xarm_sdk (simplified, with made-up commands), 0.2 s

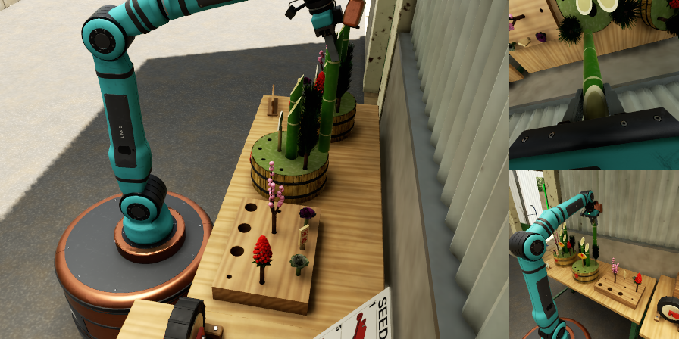R 666 -14 479, 37 -6 -93, 15 99 0, 35. Camera 525 -1152 971, -5 79 -62, 100 6 0
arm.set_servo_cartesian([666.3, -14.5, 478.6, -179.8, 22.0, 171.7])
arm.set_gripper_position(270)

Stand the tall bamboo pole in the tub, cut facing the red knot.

arm.set_servo_cartesian([623.7, 22.2, 467.8, -180.2, 22.2, 181.0])
arm.set_gripper_position(216)
